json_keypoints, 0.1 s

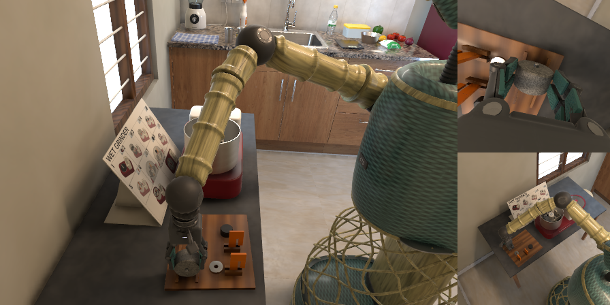R 724 239 77, -1 0 -100, 100 3 0, 67. Base. Camera 651 792 803, -3 -83 -56, -100 1 5
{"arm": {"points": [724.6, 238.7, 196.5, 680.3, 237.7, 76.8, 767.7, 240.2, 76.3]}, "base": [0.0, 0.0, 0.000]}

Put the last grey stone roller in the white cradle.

{"arm": {"points": [724.6, 236.2, 234.9, 685.2, 235.4, 115.1, 762.8, 237.5, 114.7]}, "base": [0.1, 0.0, 0.000]}
